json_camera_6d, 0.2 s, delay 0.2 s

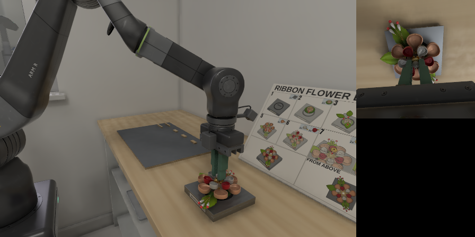R 103 138 524, 1 96 27, 47 23 -85, 13. Base. Camera 346, -1 -96 -27
{"arm": {"position": [0.103, 0.138, 0.524], "rotation": [0.884, -0.134, 0.449, 0.468, 0.232, -0.853], "gripper": 0.013}, "base": [0.000, 0.000, 0.000]}

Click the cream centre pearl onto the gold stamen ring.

{"arm": {"position": [0.103, 0.149, 0.527], "rotation": [0.884, -0.134, 0.449, 0.468, 0.233, -0.852], "gripper": 0.000}, "base": [0.000, 0.000, 0.000]}
